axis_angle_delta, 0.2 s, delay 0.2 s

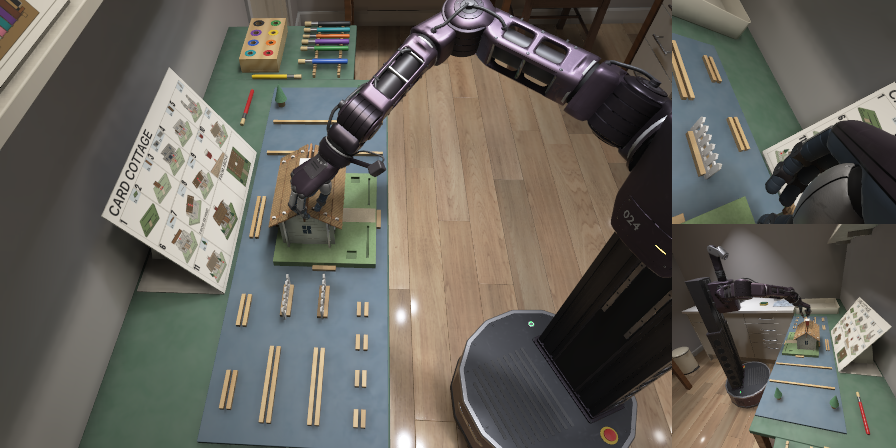R 578 -318 174, 9 -4 -99, 98 15 9, 14, tips 13 26 105, 20 53 105, 5 52 105, -8 34 56, -18 33 50. Base. Camera 709 240 877, -18 -58 -80, -93 36 -5

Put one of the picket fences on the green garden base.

position: 1.5 6.1 -4.2; rotation: 0.10 -0.05 -0.99 18.9; gripper: 1.4; thumb: 0.0 0.0 0.0; index: -0.1 0.0 0.0; middle: 0.0 0.0 0.0; ring: 0.0 0.0 0.0; little: 0.0 0.0 0.0
base: 0.0 0.0 0.0
